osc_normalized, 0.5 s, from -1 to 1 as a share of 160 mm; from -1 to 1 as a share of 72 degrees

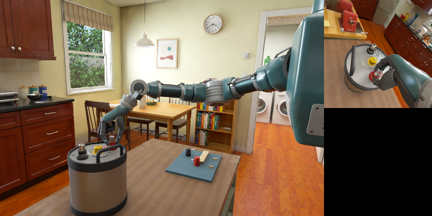R 649 -40 1038, -10 10 -99, 71 70 0, 18, tips 15 30 124, 24 64 125, 6 63 125, -10 40 60, -21 39 54. Base. Camera 147 521 1310, 46 -87 -19, -88 -47 2

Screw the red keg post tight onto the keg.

[-0.001, 0.003, 0.005, 0.000, 0.002, -0.476, 0.93, -0.006, -0.049, 0.017, 0.001, 0.027, 0.010, 0.002, 0.028, 0.012, 0.006, -0.001, -0.008, -0.002, 0.006, -0.006, 0.000, 0.000, 0.000]
